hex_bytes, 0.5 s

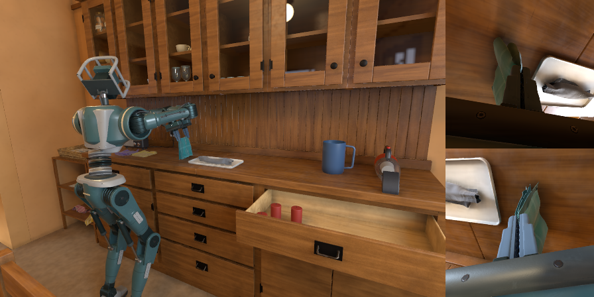R -318 263 1688, 30 95 -3, -90 30 33, 3. L -272 263 1803, 28 95 -10, 89 -30 -34, 2. Base. Camera 599, -1 20 98, 100 3 0

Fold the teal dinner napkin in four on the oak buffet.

8009707F5A088157D1FB77F86947DA5FF7FA7F8FCD800800800
